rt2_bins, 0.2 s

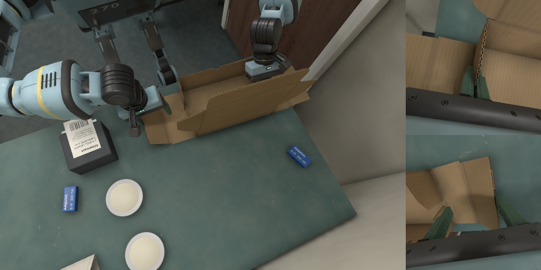R 508 -38 69, 2 24 -97, -9 -97 -24, 82. L 557 324 25, 54 -5 -84, -10 -99 0, 3. Base. Camera 820 -54 738, -28 18 -94, 41 91 5

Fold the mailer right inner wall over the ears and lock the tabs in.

0 126 101 126 128 127 128 73 128 128 128 128 128 128 246 128 128 128
